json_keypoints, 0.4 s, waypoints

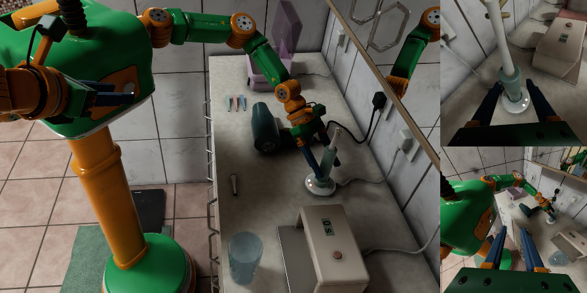R 274 -70 432, -23 79 -57, 97 19 -12, 30. L 515 337 83, 74 -14 -66, -19 -98 -1, 56. Camera 718 -309 779, -47 53 -71, 75 66 -1
{"right": {"points": [301.2, -165.0, 500.2, 249.4, -74.8, 435.2, 298.5, -65.1, 429.1]}, "left": {"points": [426.7, 353.5, 162.6, 508.3, 299.9, 83.2, 522.6, 374.4, 83.8]}}

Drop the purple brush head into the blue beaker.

{"right": {"points": [301.7, -164.8, 500.1, 249.8, -74.7, 435.1, 298.9, -64.9, 429.0]}, "left": {"points": [425.0, 354.2, 164.6, 506.6, 300.7, 85.0, 520.8, 375.2, 85.7]}}
